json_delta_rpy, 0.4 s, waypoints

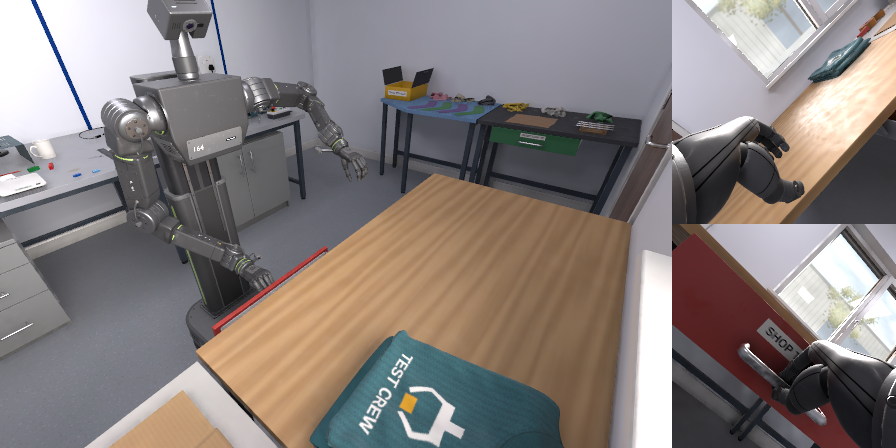R 414 -84 676, 67 -1 -74, 74 1 67, 0, tips 13 33 103, 18 41 105, 4 40 104, -10 44 101, -23 47 92. L 419 345 923, 37 -7 -93, -91 17 -38, 40, tips 12 -13 104, 18 -66 105, 3 -65 105, -11 -66 102, -23 -67 92. Base. Camera 1060 -514 1412, -55 64 -54, 77 64 -3

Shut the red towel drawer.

{"right": {"position": {"x": 40.9, "y": -0.4, "z": 2.6}, "rotation": {"roll": 0.3, "pitch": 0.0, "yaw": -0.3}, "thumb": {"thumb_x": 6.0, "thumb_y": 36.5, "thumb_z": -24.4}, "index": {"index_x": -1.9, "index_y": -19.2, "index_z": -10.2}, "middle": {"middle_x": -0.2, "middle_y": -2.3, "middle_z": -1.1}, "ring": {"ring_x": 0.2, "ring_y": -2.7, "ring_z": -1.3}, "little": {"little_x": 2.4, "little_y": -5.5, "little_z": -2.0}}, "left": {"position": {"x": 0.2, "y": 0.0, "z": -0.1}, "thumb": {"thumb_x": 0.1, "thumb_y": 0.2, "thumb_z": 0.0}, "index": {"index_x": -0.1, "index_y": 0.5, "index_z": 0.0}, "middle": {"middle_x": 0.0, "middle_y": -0.1, "middle_z": 0.0}, "ring": {"ring_x": 0.0, "ring_y": -0.2, "ring_z": 0.0}, "little": {"little_x": 0.0, "little_y": -0.1, "little_z": 0.0}}, "base": {"forward": 0.0, "left": 0.1, "turn_left": 0.0}}
